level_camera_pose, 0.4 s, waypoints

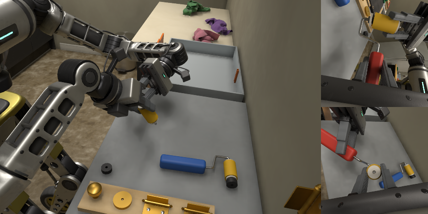R -14 390 508, 59 67 45, 81 -48 -34, 29. L -40 424 592, -56 35 -76, -49 -87 -4, 28. Base. Camera 1395, 4 60 80, 100 -7 0
R496598377559567545581452466029 L490606398444535424451413496028 B500500500

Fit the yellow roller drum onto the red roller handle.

R497598377553571545584458466001 L490606398445533424452412497000
